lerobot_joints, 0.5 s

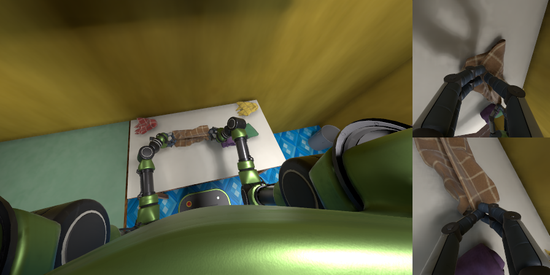R joints 3 -3 102 33 -103 8, 516 -127 56, 59 38 -71, 80 -38 46, 0, tips 0 -3 146, 12 3 147, -12 4 147. L joints 3 -13 104 61 -43 123, 516 122 56, 37 -39 -84, 77 -38 52, 0, tips 0 8 146, 12 -1 147, -12 -3 148. Torso joints 647. Base. Head -11 63. Camera 94 -12 853, 45 -9 -89, -19 -98 0
{"right_j1.pos": 3.0, "right_j2.pos": -3.3, "right_j3.pos": 102.1, "right_j4.pos": 33.2, "right_j5.pos": -102.6, "right_j6.pos": 7.6, "right_grip.pos": 0, "right_thumb_x.pos": 0.0, "right_thumb_y.pos": -3.1, "right_thumb_z.pos": 146.1, "right_index_x.pos": 11.5, "right_index_y.pos": 3.3, "right_index_z.pos": 146.7, "right_middle_x.pos": -11.5, "right_middle_y.pos": 4.2, "right_middle_z.pos": 147.4, "left_j1.pos": 3.1, "left_j2.pos": -12.7, "left_j3.pos": 104.4, "left_j4.pos": 60.6, "left_j5.pos": -42.5, "left_j6.pos": 123.2, "left_grip.pos": 0, "left_thumb_x.pos": 0.0, "left_thumb_y.pos": 8.2, "left_thumb_z.pos": 145.7, "left_index_x.pos": 11.5, "left_index_y.pos": -1.4, "left_index_z.pos": 147.2, "left_middle_x.pos": -11.5, "left_middle_y.pos": -2.9, "left_middle_z.pos": 148.0, "t1.pos": 647.4, "forward.pos": 0.0, "left.pos": 0.0, "turn_left.pos": 0.0, "pan.pos": -11.0, "tilt.pos": 62.9}

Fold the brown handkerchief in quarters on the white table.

{"right_j1.pos": 1.6, "right_j2.pos": -6.1, "right_j3.pos": 101.9, "right_j4.pos": 30.1, "right_j5.pos": -97.7, "right_j6.pos": 6.2, "right_grip.pos": 0, "right_thumb_x.pos": 0.0, "right_thumb_y.pos": 8.3, "right_thumb_z.pos": 140.5, "right_index_x.pos": 11.5, "right_index_y.pos": -4.2, "right_index_z.pos": 143.3, "right_middle_x.pos": -11.5, "right_middle_y.pos": -5.6, "right_middle_z.pos": 143.1, "left_j1.pos": 4.7, "left_j2.pos": -14.2, "left_j3.pos": 101.2, "left_j4.pos": 69.0, "left_j5.pos": -42.0, "left_j6.pos": 114.3, "left_grip.pos": 0, "left_thumb_x.pos": 0.0, "left_thumb_y.pos": -3.0, "left_thumb_z.pos": 140.5, "left_index_x.pos": 11.5, "left_index_y.pos": 7.4, "left_index_z.pos": 143.3, "left_middle_x.pos": -11.5, "left_middle_y.pos": 7.1, "left_middle_z.pos": 143.1, "t1.pos": 647.4, "forward.pos": 0.0, "left.pos": 0.0, "turn_left.pos": 0.0, "pan.pos": -11.1, "tilt.pos": 62.9}
